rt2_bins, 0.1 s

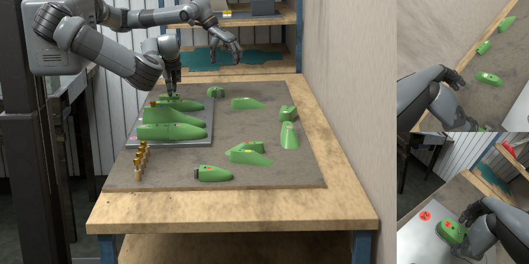R 356 249 78, 1 1 -100, -2 100 1, 46, tips 17 15 124, 26 76 125, 6 77 124, -13 41 57. L 561 320 170, 0 -1 -100, -94 35 0, 74, tips 17 -1 123, 28 -92 125, 6 -92 125, -13 -40 66. Base. Camera 610 -1867 634, -7 94 -32, 100 6 -4

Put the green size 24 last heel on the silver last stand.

0 135 113 133 128 128 125 112 128 128 128 128 127 128 128 128 128 128 128 128 128 128 128 128 128 128 57 128 128 128 128 128 128 128 128 128 128 128 128 128 128 128
